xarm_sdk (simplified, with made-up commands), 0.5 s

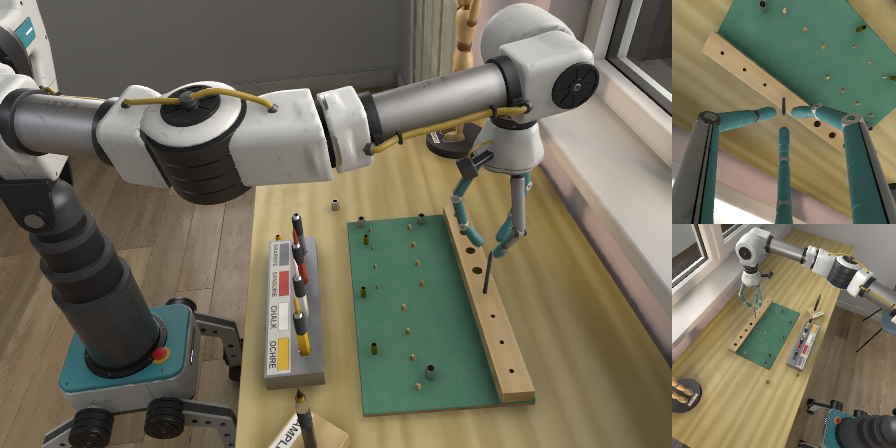R 752 -313 882, 0 0 -100, -5 100 0, 24, tips 0 -19 199, 16 9 200, -16 9 199. Base. Camera 499 -843 1411, 4 76 -65, 99 -12 -8
arm.set_servo_cartesian([752.3, -313.4, 881.8, 180.0, -0.2, -177.1])
arm.set_gripper_position(117)
arm.move_thumb(0.0, -18.7, 199.1)
arm.move_index(15.7, 9.0, 199.8)
arm.move_middle(-16.0, 9.4, 199.5)
base.move(0.0, 0.0, 0.0)

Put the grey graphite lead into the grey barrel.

arm.set_servo_cartesian([754.2, -312.5, 852.4, 180.0, 0.0, -177.1])
arm.set_gripper_position(59)
arm.move_thumb(0.0, -11.9, 199.6)
arm.move_index(8.6, 4.7, 199.8)
arm.move_middle(-10.4, 5.7, 199.5)
base.move(-0.1, 0.0, 0.0)
